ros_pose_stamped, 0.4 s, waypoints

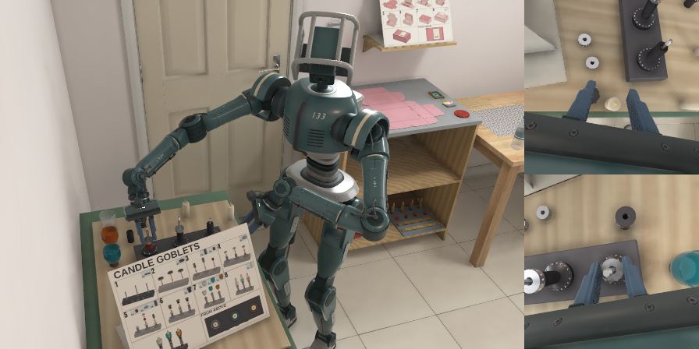R 664 -204 954, 18 46 -87, 93 -37 0, 30. L 438 25 986, 46 -40 -79, -65 -76 1, 45. Base. Camera 1420 933 2115, -63 -54 -56, -67 75 3
right_pose: {position: {x: 0.6638, y: -0.2035, z: 0.9535}, orientation: {x: -0.801, y: -0.542, z: -0.211, w: 0.142}}
right_gripper: {position: 0.0298}
left_pose: {position: {x: 0.4376, y: 0.0249, z: 0.9864}, orientation: {x: 0.889, y: -0.325, z: 0.300, w: 0.116}}
left_gripper: {position: 0.0455}
base: {forward: 0.0000, left: 0.0000, turn_left: 0.000}

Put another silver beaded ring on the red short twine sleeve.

right_pose: {position: {x: 0.6638, y: -0.2034, z: 0.9499}, orientation: {x: -0.801, y: -0.542, z: -0.211, w: 0.141}}
right_gripper: {position: 0.0448}
left_pose: {position: {x: 0.4375, y: 0.0250, z: 0.9865}, orientation: {x: 0.889, y: -0.325, z: 0.300, w: 0.116}}
base: {forward: 0.0000, left: 0.0001, turn_left: 0.000}
